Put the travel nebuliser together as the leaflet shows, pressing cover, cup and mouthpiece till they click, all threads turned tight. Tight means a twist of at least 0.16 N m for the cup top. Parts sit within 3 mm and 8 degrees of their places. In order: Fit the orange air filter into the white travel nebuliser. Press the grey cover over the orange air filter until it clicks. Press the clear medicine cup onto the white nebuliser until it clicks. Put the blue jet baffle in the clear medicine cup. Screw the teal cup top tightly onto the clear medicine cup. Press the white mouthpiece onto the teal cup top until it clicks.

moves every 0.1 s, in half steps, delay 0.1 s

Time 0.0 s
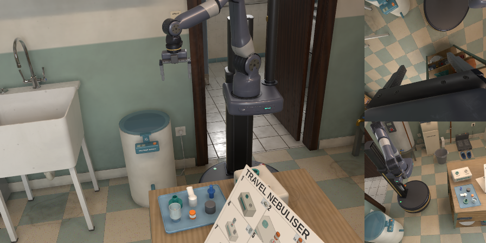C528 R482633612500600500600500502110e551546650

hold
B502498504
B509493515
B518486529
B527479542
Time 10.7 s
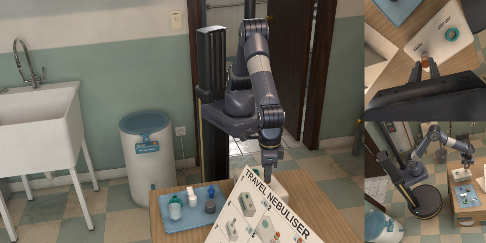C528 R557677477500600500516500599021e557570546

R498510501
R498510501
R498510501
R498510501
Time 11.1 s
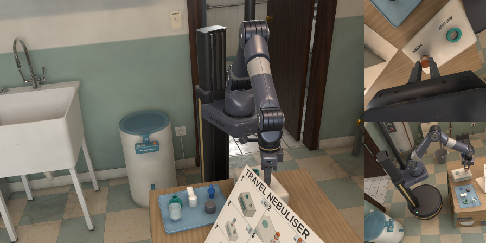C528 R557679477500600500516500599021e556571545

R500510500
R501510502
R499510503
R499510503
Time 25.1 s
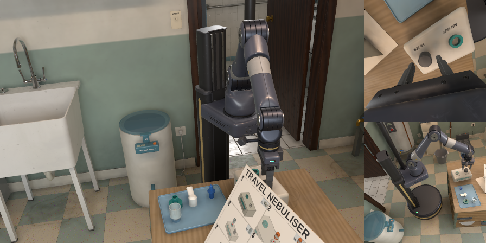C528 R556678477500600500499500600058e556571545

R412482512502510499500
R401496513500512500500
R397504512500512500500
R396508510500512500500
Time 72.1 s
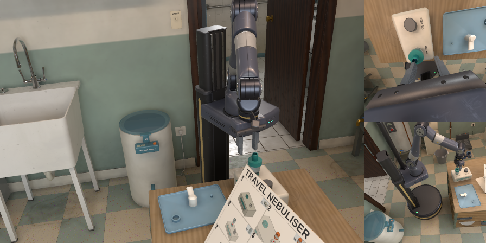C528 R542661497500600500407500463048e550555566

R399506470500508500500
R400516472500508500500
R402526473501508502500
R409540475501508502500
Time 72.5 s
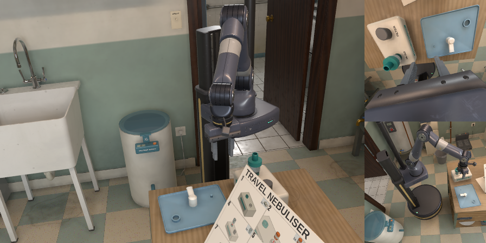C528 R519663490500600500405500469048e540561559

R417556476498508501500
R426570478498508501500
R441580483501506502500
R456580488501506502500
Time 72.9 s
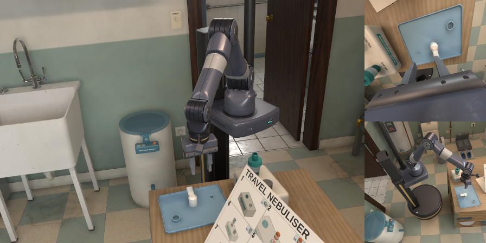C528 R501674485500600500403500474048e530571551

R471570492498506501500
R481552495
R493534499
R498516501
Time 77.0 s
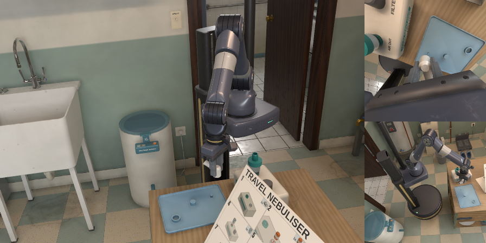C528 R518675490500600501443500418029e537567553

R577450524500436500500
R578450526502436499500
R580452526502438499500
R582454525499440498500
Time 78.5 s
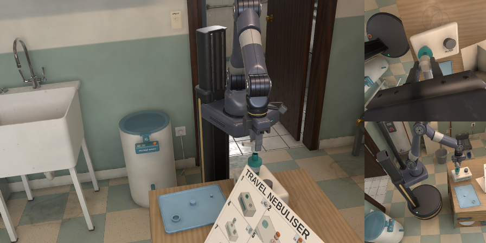C528 R552660500499600500526501403029e554554569

R498508501
R498508501499500498500
R499510503
R501510502
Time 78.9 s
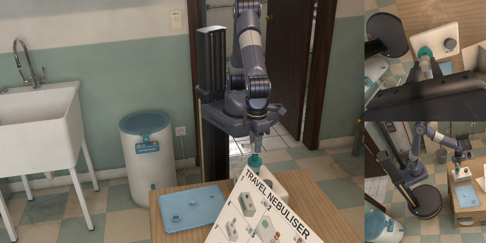C528 R551662500500600500525500403029e554554568

R500508500
R500508500
R498510501
R501510502
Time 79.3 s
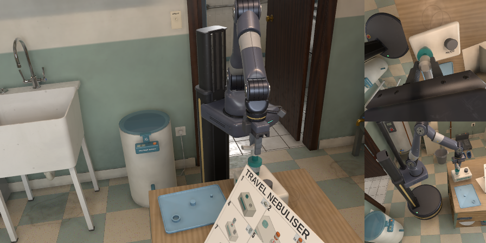C528 R551664500500600500525500403029e554555567

R501510502
R501512502
R499514503
R498518501
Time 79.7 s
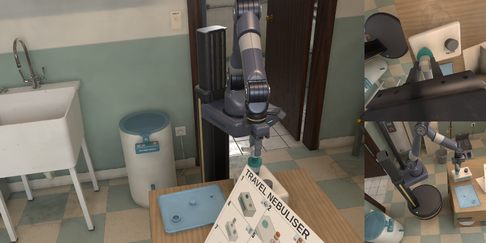C528 R551665500500600500525500403029e554555566

R498514501
R498516501
R498520501
R498524501
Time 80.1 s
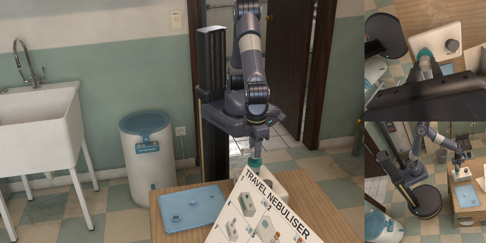C528 R551667500500600500526500403029e554556565

R498528501
R498532501
R498528501
R498534501
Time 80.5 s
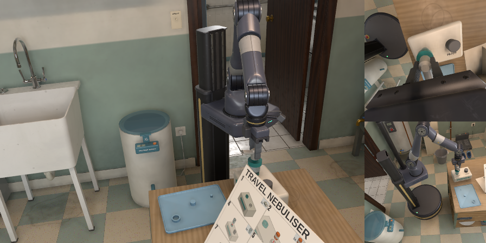C528 R551668500500600500525500403029e554556564

R500538500
R501538502
R500500500
hold
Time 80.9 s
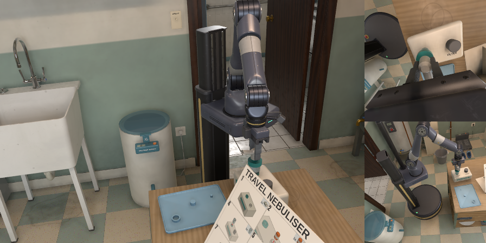C528 R551669500500600499525499403029e554557564

hold
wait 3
R498498501
R498496501
hold
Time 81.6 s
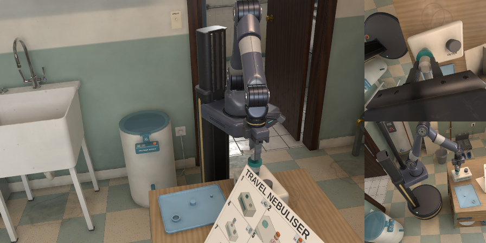C528 R551669500500600500525500403029e554556564

hold
R498498501
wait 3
R499498503500500500521
hold
hold
R500500500
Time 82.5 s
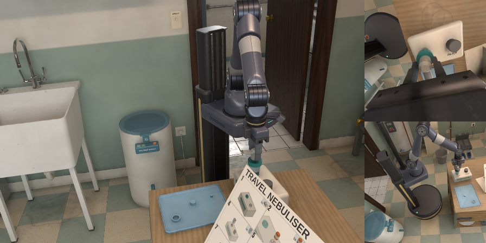C528 R551669500500600500525500403042e553556564

hold
hold
R501496502
R501486502
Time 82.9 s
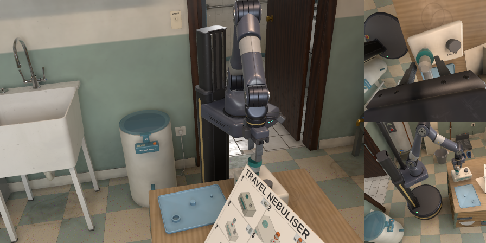C528 R551669499500600500525500403050e553556564

R501474502
R498464501
R499454503
R499438509
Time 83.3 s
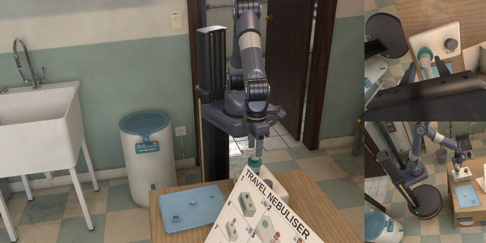C528 R551663500500600500525500403050e554555567

R499426524
R496428549
R497440566
R496452564
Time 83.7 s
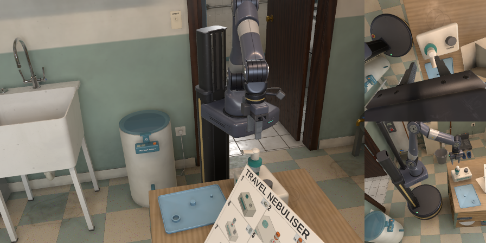C528 R551648507500600500525500403050e554550578

R497464551
R497476536
R498488520
R499496507
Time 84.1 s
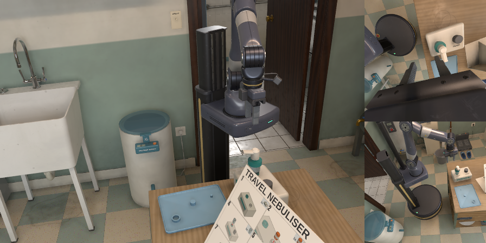C528 R551641517500600500525500403050e554546592

hold
hold
hold
hold
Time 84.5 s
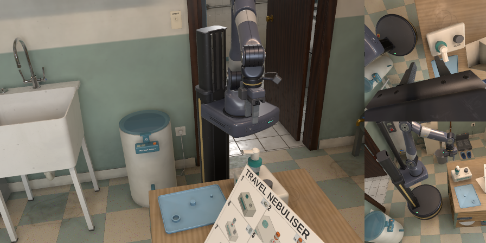C528 R551641517500600500525500403050e554546593

hold
hold
hold
hold
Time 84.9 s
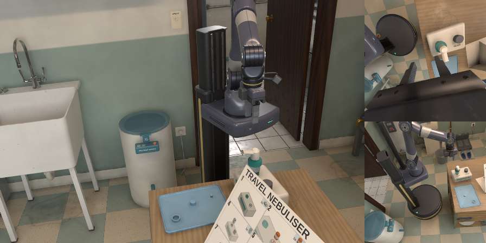C528 R551641517500600500525500403050e554546593

done
